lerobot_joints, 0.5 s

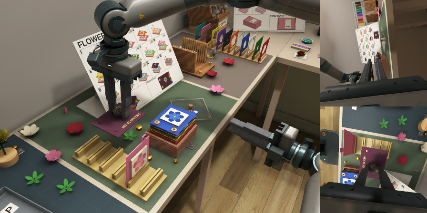R joints 99 1 -109 62 -73 78 -33, 701 51 140, -1 0 -100, 100 2 -1, 37. L joints 7 -1 -80 109 -79 -78 -22, 430 -147 79, 100 -9 0, 0 0 -100, 16. Torso joints 696. Base. Camera 258 531 631, 44 -68 -59, -83 -56 2
{"right_j1.pos": 98.5, "right_j2.pos": 0.6, "right_j3.pos": -109.1, "right_j4.pos": 61.7, "right_j5.pos": -73.0, "right_j6.pos": 77.6, "right_j7.pos": -33.3, "right_grip.pos": 29, "left_j1.pos": 6.8, "left_j2.pos": -1.2, "left_j3.pos": -80.3, "left_j4.pos": 109.4, "left_j5.pos": -78.6, "left_j6.pos": -78.4, "left_j7.pos": -21.7, "left_grip.pos": 12, "t1.pos": 695.9, "forward.pos": 0.0, "left.pos": 0.0, "turn_left.pos": 0.0}

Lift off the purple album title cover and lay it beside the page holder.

{"right_j1.pos": 94.6, "right_j2.pos": -7.8, "right_j3.pos": -109.3, "right_j4.pos": 50.8, "right_j5.pos": -73.6, "right_j6.pos": 77.1, "right_j7.pos": -35.0, "right_grip.pos": 26, "left_j1.pos": 6.8, "left_j2.pos": -1.1, "left_j3.pos": -80.3, "left_j4.pos": 109.3, "left_j5.pos": -78.6, "left_j6.pos": -78.4, "left_j7.pos": -21.6, "left_grip.pos": 12, "t1.pos": 696.8, "forward.pos": -0.1, "left.pos": 0.1, "turn_left.pos": 0.0}
